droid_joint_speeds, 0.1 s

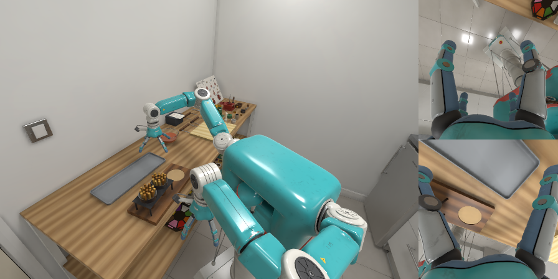R joints 58 124 -61 108 -65 83 -12, 292 -575 1030, 0 0 -100, -97 -24 0, 126, tips 0 -95 107, 96 0 108, 0 96 108, -96 0 108. L joints 106 29 -66 99 -72 97 4, 354 -6 1067, 0 0 -100, 0 -100 0, 126, tips 0 73 123, 73 0 123, 0 -73 123, -73 0 123. Torso joints 406. Base. Camera 582 296 1638, -52 -67 -53, -81 58 6

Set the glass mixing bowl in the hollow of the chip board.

[-0.26, 0.25, -0.36, -0.59, 0.22, -0.20, 0.50, 0.00, 0.000, 0.000, 0.000, 0.000, 0.000, 0.000, 0.000, 0.000, 0.000, 0.000, 0.000, 0.000, 0.00, 0.00, 0.00, 0.01, 0.00, 0.00, 0.01, 0.00, 0.000, 0.000, 0.000, 0.000, 0.000, 0.000, 0.000, 0.000, 0.000, 0.000, 0.000, 0.000, 0.000, 0.000, 0.000, 0.00]
